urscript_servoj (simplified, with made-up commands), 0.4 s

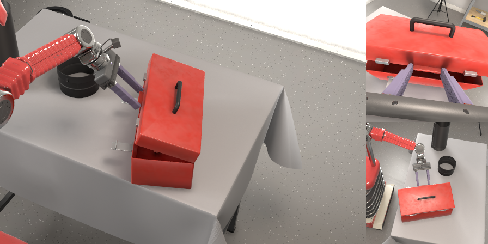R joints -87 27 76 -43 65 81, 226 680 1101, 63 23 -74, 35 -94 0, 70. Camera 883 -652 2416, -25 68 -69, 91 40 7
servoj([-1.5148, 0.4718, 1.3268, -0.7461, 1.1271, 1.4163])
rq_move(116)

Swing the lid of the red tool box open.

servoj([-1.4678, 0.5018, 1.1348, -0.8099, 1.1911, 1.3125])
rq_move(139)
